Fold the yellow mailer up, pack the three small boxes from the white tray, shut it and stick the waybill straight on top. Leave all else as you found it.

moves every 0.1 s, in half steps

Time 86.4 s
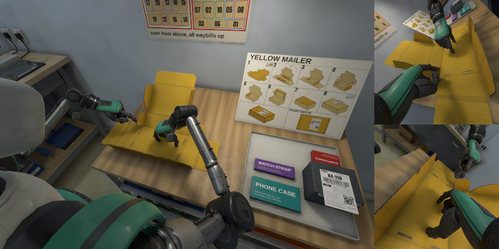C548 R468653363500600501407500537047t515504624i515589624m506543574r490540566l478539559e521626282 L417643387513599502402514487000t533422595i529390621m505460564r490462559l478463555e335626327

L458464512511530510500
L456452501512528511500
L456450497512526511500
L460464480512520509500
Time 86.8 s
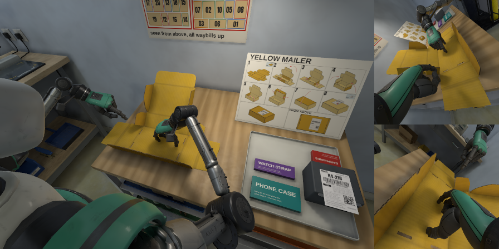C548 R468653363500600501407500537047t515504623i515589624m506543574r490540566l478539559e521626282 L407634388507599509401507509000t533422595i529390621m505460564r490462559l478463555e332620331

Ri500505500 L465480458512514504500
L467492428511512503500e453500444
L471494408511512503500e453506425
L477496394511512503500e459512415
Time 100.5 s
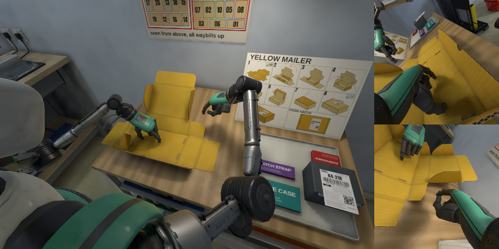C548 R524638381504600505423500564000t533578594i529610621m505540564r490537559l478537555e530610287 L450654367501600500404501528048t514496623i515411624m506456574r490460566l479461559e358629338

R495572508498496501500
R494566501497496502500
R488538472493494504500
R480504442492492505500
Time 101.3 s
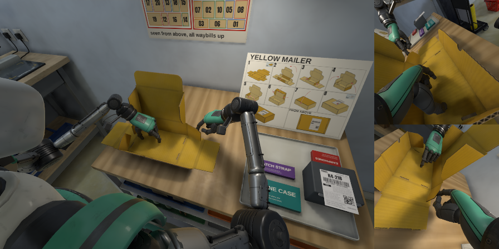C548 R516644360500600501423499564000t533578594i528611621m505540564r490537559l478537555e534617270 L450654367501600500404501528048t515496623i515411624m506456574r490460566l479461559e358629338

R435504444499530503500i502499500 Lt498498501
R422498469501534506500i502499500
R430496494504530507500i502500500 Li501498500
R447500509506522506500 Lt499497500
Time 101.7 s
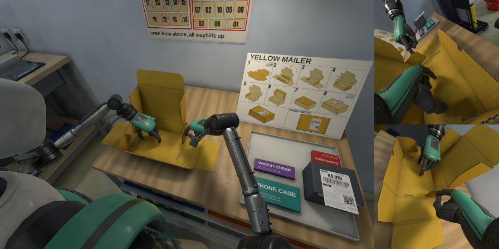C548 R501643355498600504440495579000t533578594i529608622m505540564r490537559l478537555e535620257 L450654366500600500404500528048t514497624i515412624m506456574r490460566l479461559e358629338

R459502521506518506500i502501499
R463504528506520506500i501502499
R463512539509524506500
R465520546510530505500i500501500
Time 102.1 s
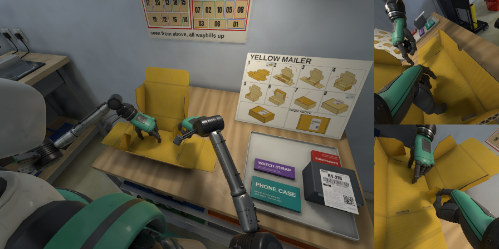C548 R493644361494599510453488588000t533578594i530608621m505540564r490537559l478537555e532624259 L450654367500600500404500528048t515496623i515411624m506456574r490460566l479461559e358629338

R472526541510532505500i500501500 Lt499496501i501497501
R480524532509530504500i500502500
R491516520506520501500i500503499 L497528499
R497508511
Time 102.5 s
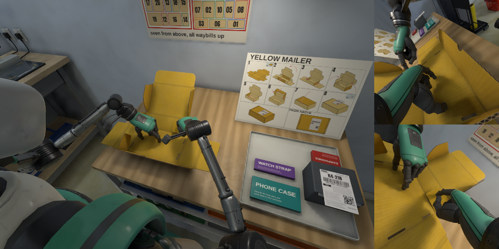C548 R489648366495598517470482594000t533578594i530610621m505540564r490537559l478537555e526630260 L450654367501600500404500528047t515496624i515411624m506456574r490460566l479461559e358629338

Ri499502499
R503502501500498500500 Lt499497500
R511490484497488499500i499501500
R521478466494478499500
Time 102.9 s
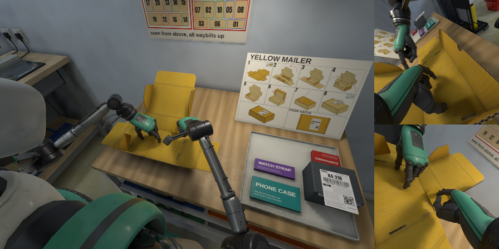C548 R490646364494599516465483592000t533578594i529612621m505540564r490537559l478537555e527629259 L450654367501600500404501528048t515496624i515411624m506456574r490460566l479461559e358629338

R536476459494468499500i500499500
R548482463494464499500i500499500
R556488477497462499500i500499500
R560494491498460501500
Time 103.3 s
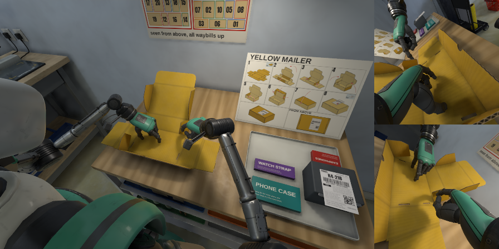C548 R500643357492599512442486580000t532578594i529610621m505540564r490537559l478537555e534621254 L450654367501600500404501528048t515496624i515411624m506456574r490460566l479461559e358629338

R558498506498460501500
R553496514500462500500
R546480506500466493500 Li501497500
R543462490503470486500
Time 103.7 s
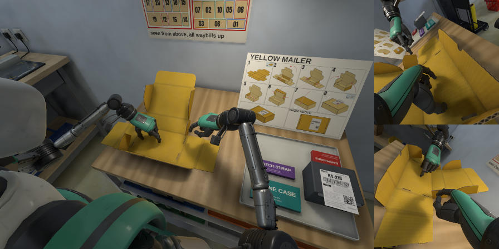C548 R510640357493599510423488563000t532578594i529610621m505540564r490537559l478537555e536618260 L450654367501600500404501528048t515496624i515411624m506456574r490460566l479461559e358629338

R539450476503472482500 Li500496500
R531452467503474482500
R510468449505480485500
R490486431508486490500 Lt499497500
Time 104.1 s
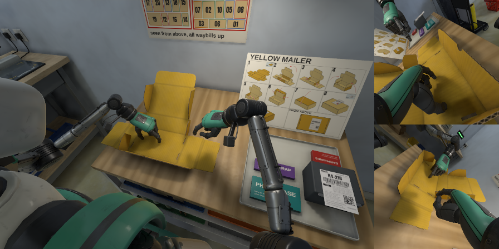C548 R515631348503599514413495548000t532578594i529610621m505540564r490537559l478537555e540612256 L450654367501600500404500528048t515496624i515411624m506456574r490460566l479461559e358629338

R476496412507488493500
R466498401507488493500e508468391
R459500400507488493500e486496398
R460500405507488493500e466524411
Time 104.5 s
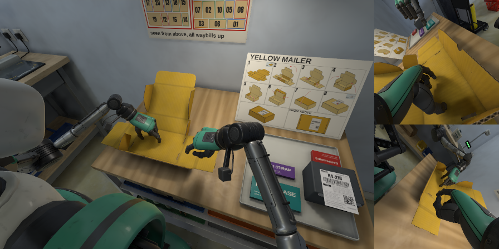C548 R508630327507597522409497540000t532578594i529610621m505540564r490537559l478537555e541608235 L450654367501600500404501528048t514496623i515411624m506456574r490460566l479461559e358629338

R468502419506488491500 Li501497500
R477506437506490491500 Lt499496500
R489526467506494494500
R498550489505498497500
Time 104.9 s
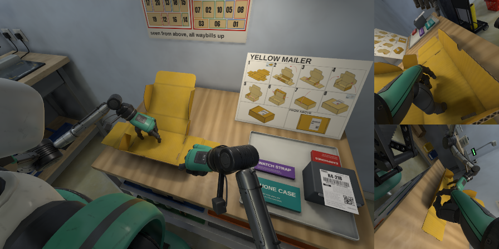C548 R503633316510595528406500535000t532578594i529610621m505540564r490537559l478537555e532615222 L449654367501600500404500528047t514495623i515410624m506456574r490460566l479461559e358629338

R504568502506500499500
R504574507508500497500 Lt500496501
R505570516508500497500 Lt500495501i501498501
R507562526508500497500
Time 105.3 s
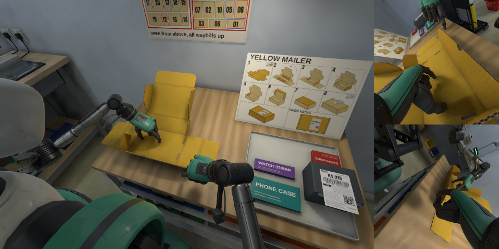C548 R504647318512593534406500535000t532578594i529610621m505540564r490537559l478537555e525620217 L450654367500600500404500528047t514495624i515410624m506456574r490460566l479461559e358629338

R509552537506500499500
R513538544505500497500
R521510553502500499500
R525484560498500501500 Lt499494500
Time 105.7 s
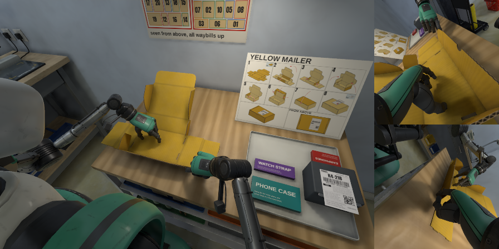C548 R507652327513592536406500534000t532578594i529610621m505540564r490537559l478537555e527621222 L450654367501600500404501528047t515495624i515410624m506456574r490460566l479461559e358629338

R518476567492502505500
R506482570484502505500
R482484570479500508500i499499501e515512608 Li501498500
R460482565476500510500e499520612
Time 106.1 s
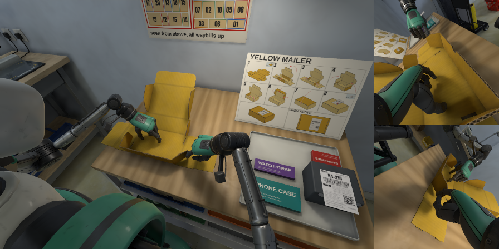C548 R506648341509597524406500534000t532578594i529609622m505540564r490537559l478537555e534621242 L450654367501600500404501528047t515495623i515410624m506456574r490460566l479461559e358629338

R434476546474500511500 Lt500493500
R421472521475502509500
R420482493479502508500i500502499e495500541
R429494473484500508500 Lt499492500
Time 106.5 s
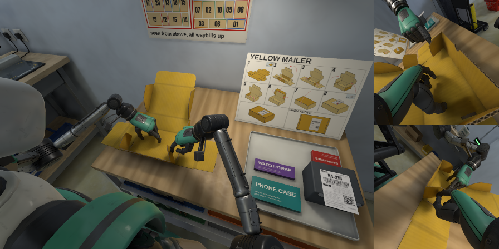C548 R490644342503600507406500535000t532578594i528608622m505540564r490537559l478537555e532624258 L449654367501600500404500528047t515495623i515410624m506456574r490460566l479461559e358629338

R451506467485500507500i501503499 Li500499500
R468512471487500506500i501503499 Lt500492500
R485512483i501503499 Li500500501
R496506493
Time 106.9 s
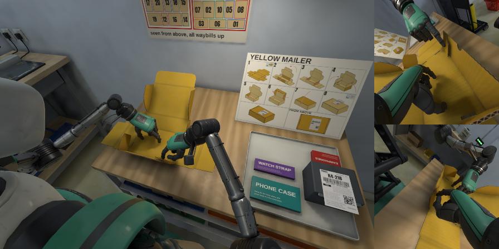C548 R484646337500600501406500535000t532578594i528610621m505540564r490537559l478537555e531625257 L449654367501600500404500528047t515495623i515410624m506456574r490460566l479461559e358629338

Ri502501499 Lt500491500
R503500505i502501499
R517490520
R534478535i501500500 Li500501500
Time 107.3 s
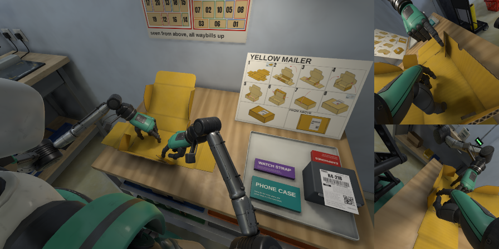C548 R485644339500600501406500535000t532578594i529611620m505540564r490537559l478537555e532624258 L449654367501600500404501528047t514495623i515410624m506456574r490460566l479461559e358629338

R549476538 Li501501500
R557482528i500499500
R557488512i499499501
R552490501 Li501502501
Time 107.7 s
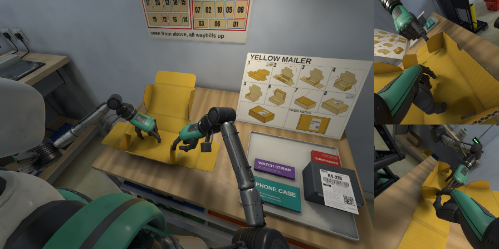C548 R496640342500600500406500535000t532578594i529611621m505540564r490537559l478537555e533621261 L449654367500600500404500528047t515495623i515410624m506456574r490460566l479461559e358629338

R543494490
R532496480
R511506453510500496500
R491514433519500493500
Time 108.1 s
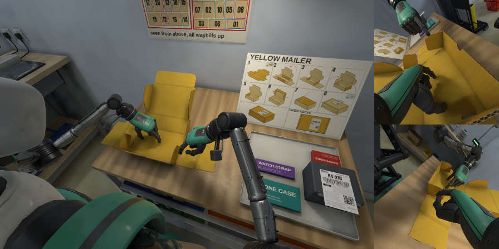C548 R501640335502600505406500535000t532578594i529610622m505540564r490537559l478537555e536619253 L449654367501600500404501528047t515495623i515410624m506456574r490460566l479461559e358629338

R486512447515500493500 Li500503501
hold
hold
R503504505 L500530500
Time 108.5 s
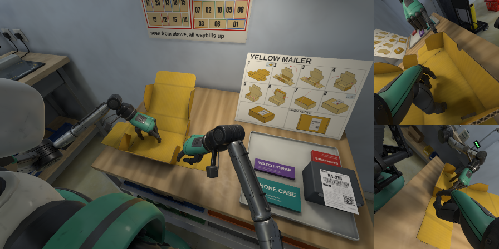C548 R499641330504599510406500535000t532578594i529610622m505540564r490537559l478537555e537617243 L449654367501600500404501528047t514495623i515410624m506456574r490460566l479461559e358629338

hold
Li501503500
R498504501502500499500
R479516485510500496500
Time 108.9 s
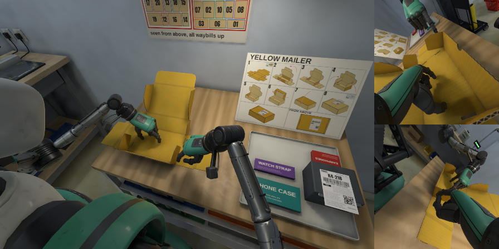C548 R499641330505599511406500535000t532578594i529610622m505540564r490537559l478537555e537617243 L450654367501600500404500528047t515495623i515410624m506456574r490460566l479461559e358629338

R458524470519500493500
R451514486520498495500
R456498516516498495500
R477490538508500497500i500501499
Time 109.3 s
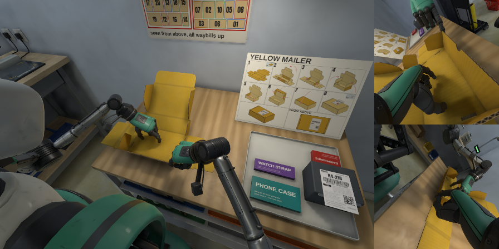C548 R491642328509597524406500534000t532578594i529598625m505540564r490537559l478537555e535618236 L450654367501600501404500528046t514495623i515411624m506456574r490460566l479461559e358629338

R494492546 Li501503501
R500496542i499515495
R498502534 Lt501490500
R501500521i499509497 Li501501501
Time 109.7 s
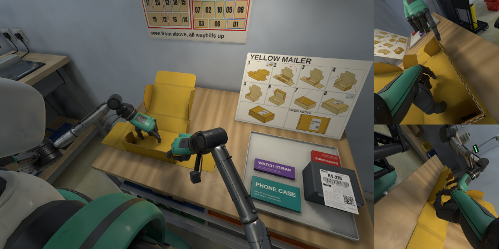C548 R490641335508597524406500534000t532578594i530610621m505540564r490537559l478537555e535620244 L449654367501600500404501528045t514493623i515410624m506456574r490460566l479461559e358629338

R504500507i499505498
R503498489498502501500 Li501503501
R504488476492502503500i497503498
R522462486481502507500i499499500
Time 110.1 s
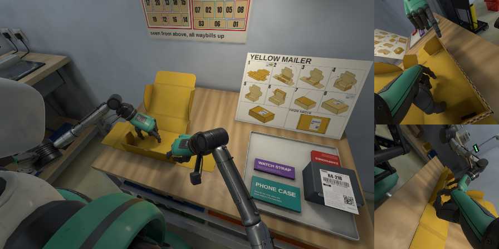C548 R491639332508598521406500535000t532578594i528614619m505540564r490537559l478537555e536619242 L450654367501600500404501528045t514493623i515410624m506456574r490460566l479461559e358629338

R544438506473500510500i500497501
R558450525479500511500i501496502 Lt500493501i501503501
R561478533487500513500
R560498540491498512500
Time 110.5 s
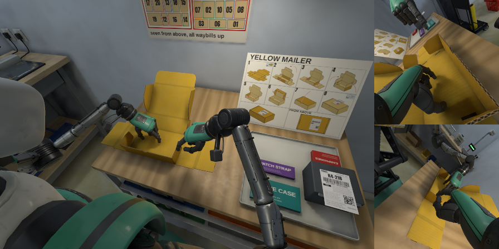C548 R502630335499600508406496535000t532578594i529610621m505540564r490537559l478537555e538616251 L450654367501600500404501528045t514493624i515411624m506456574r490460566l479461559e358629338

R560500547494498513500
R561500556494500513500
R558502556495500510500
R538502538496500505500
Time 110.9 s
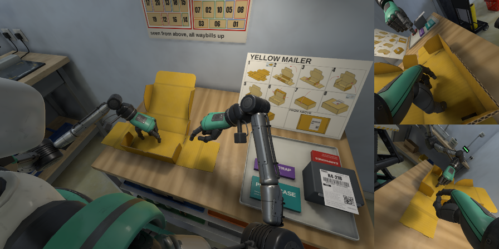C548 R514630345490599504407489534000t532578594i529610621m505540564r490537559l478537555e538616261 L450654367501600500404501528045t514493624i515411624m506456574r490460566l479461559e358629338

hold
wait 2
Lt500493500i501502500
hold
R503504505
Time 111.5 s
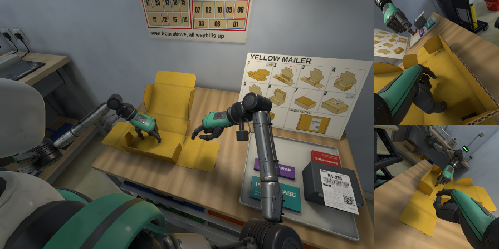C548 R514630346491599504407490534000t532578594i529610621m505540564r490537559l478537555e537615263 L450654367501600500404500528045t514493624i515411624m506456574r490460566l479461559e358629338

hold
R501504506
hold
hold
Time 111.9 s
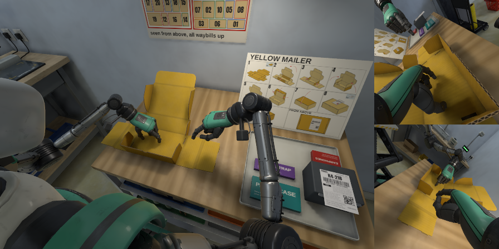C548 R514630346491599504407490534000t532578594i529610621m505540564r490537559l478537555e537615263 L450654367500600500404500528045t514493623i515411624m506456574r490460566l479461559e358629338

Lt500492500
Rt500498502i499500500
Rt499485515i496499501m500500502
Rt493454531i491498502m500501505r500500501l500501501
Rt488426528i490496502m501502507r500502505l501501501
Rt486431515i491496502m501501506r500501505l501501504
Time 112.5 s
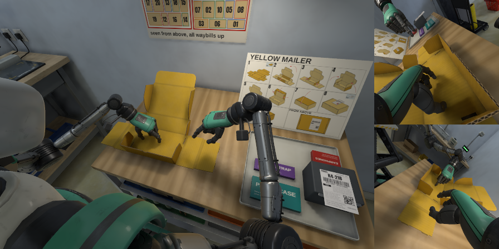C548 R514630346491599504407490534021t527538624i520608623m506541569r490538560l478538556e537615263 L450654367501600500404500528045t514493623i515411624m506456574r490460566l479461559e358629338

Rt488451500m501502505
Rt493476495m500502504r500500502l500501503
Ri499500500r500501501
Rr500501501
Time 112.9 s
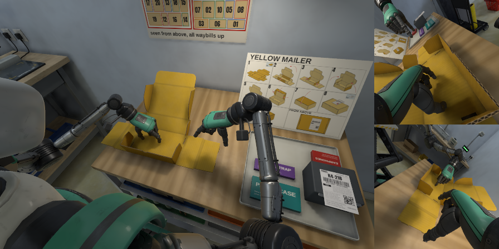C548 R514630346491599504407490534070t516489623i516606624m506543574r490539564l478539559e537615263 L450654367501600500404500528045t514493623i515411624m506456574r490460566l479461559e358629338

Rr500501501 Li500502501
Rr500501501
Rr500501501
Li501502501
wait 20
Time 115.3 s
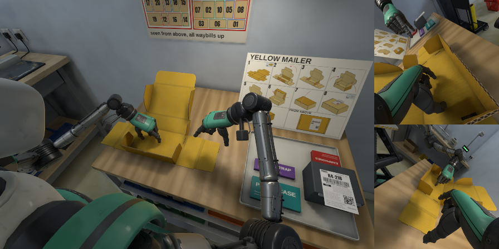C548 R514630346491599504407490534072t515488623i515606624m506544574r490540566l479539559e537615263 L450654367501600500404501528045t514493623i515411624m506456574r490460566l479461559e358629338

R511546503501510506500t500510502i500496501
R520586502504520510500t500515502i500491502
R522586501505524511500t500517497i500487501 Li501503500
R515556502505522511500t500513492i500486496
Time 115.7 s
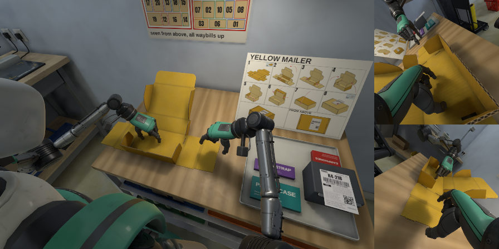C548 R517644346485599508413483546049t515505623i515594625m506544574r490540566l479539559e536620256 L450654367501600500404501528045t514493623i515411624m506456574r490460566l479461559e358629338

R508530505503514505500t500512485i500488492
R502512503501506502500t500509486i500488485
Rt500505491i500491486
Rt500503496i500497493
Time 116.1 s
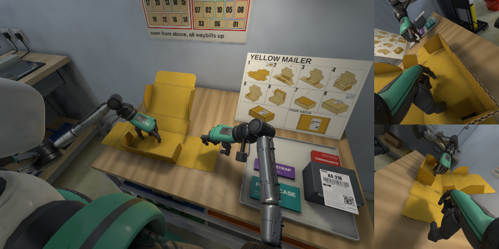C548 R518646346483598510415481550031t516515608i516578609m506544574r490540566l479539559e535621253 L450654367501600500404500528045t514493623i515411624m506456574r490460566l479461559e358629338

Rt500501500i500500501
Rt501507499i501495500m500500498r500500498l500500499
Rt500501500i500498499m500500499r499500500l501500500 Li501503501
Rt501506499i501493497m500500498r500500499l500500499
Rt500497499i500502498m500500501r500500501l500500501
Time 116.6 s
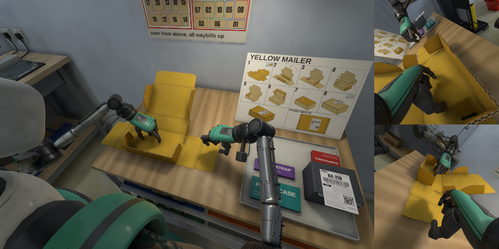C548 R518646346484598510415481550024t516520607i516574608m506544573r490540565l479539559e535621253 L450654367501600500404501528045t514493623i515411624m506456574r490460566l479461559e358629338

R500502504
Rt500496500
R499502503 Lt500493500
Li501503501
hold
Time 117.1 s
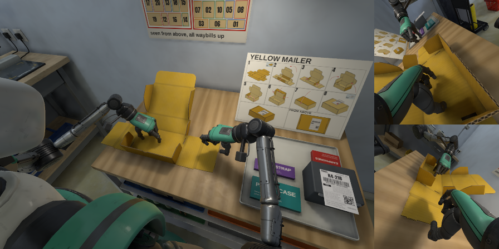C548 R517646346484598510415481550029t516516607i516577607m506544574r490540566l478539560e535621253 L450654367501600500404501528045t514493623i515411624m506456574r490460566l479461559e358629338

R502512503 Lt500493501
R502528503
R502542503
R502546503
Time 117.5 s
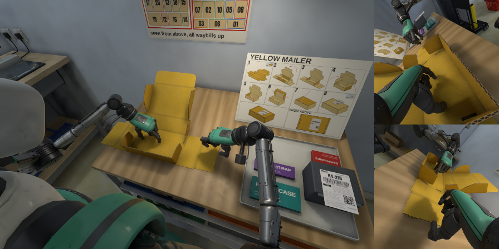C548 R517651346483598510415481550029t516516607i516577607m506544574r490540566l478539560e534622253 L450654367501600500404501528045t514494624i515411624m506456574r490460566l479461559e358629338

R502536503
R501518502
hold
Li501502501
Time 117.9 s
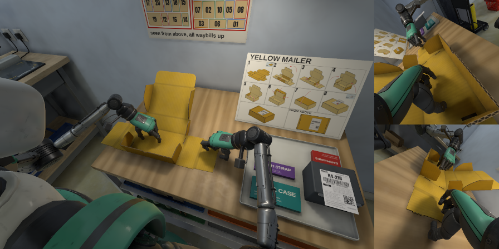C548 R518655346484598510415481550029t516516607i516577607m506544574r490540566l478539560e533623252 L450654367501600500404500528045t514493624i515411624m506456574r490460566l479461559e358629338

hold
R500504504
R502508503 Lt500493500
R502510503
R502512503
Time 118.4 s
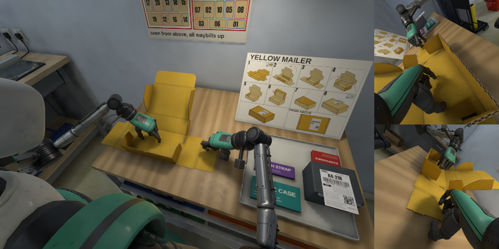C548 R518656346484598510415481550029t516516607i516577607m506544574r490540566l478539560e533624252 L450654367501600500404501528045t514493624i515411624m506456574r490460566l479461559e358629338

R500512504
R499512503
R501502502
hold
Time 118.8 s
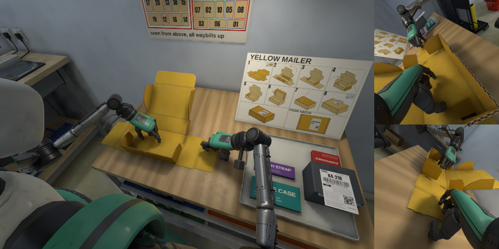C548 R518657346484598510415481550029t516516607i516577607m506544574r490540566l478539560e533624252 L450654367501600500404501528045t514493623i515411624m506456574r490460566l479461559e358629338

hold
R500502504 Li500501500
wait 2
R500504504 Li501501500
R496504505
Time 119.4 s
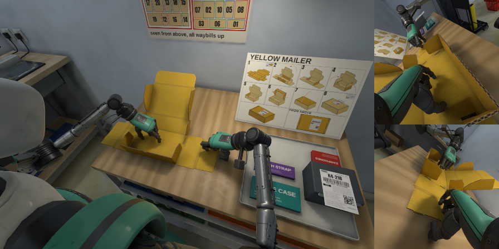C548 R517657346484598510415481550029t516516607i516577607m506544574r490540566l478539560e532624252 L450654367501600500404500528045t514493623i515411624m506456574r490460566l479461559e358629338

R493504507
R492504505
R492504505 Li501502501
R492504505 Lt500493500
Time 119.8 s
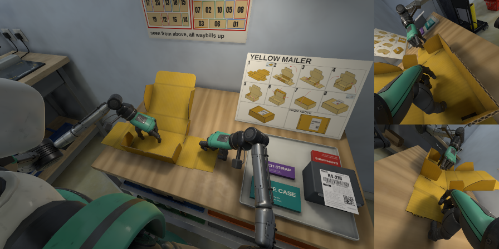C548 R516657347484598510415481550029t516516607i516577607m506544574r490540566l478539560e532624252 L450654367500600501404500528045t514493623i515410624m506456574r490460566l479461559e358629338

R493504507
R493504507
R490504506
R488504507
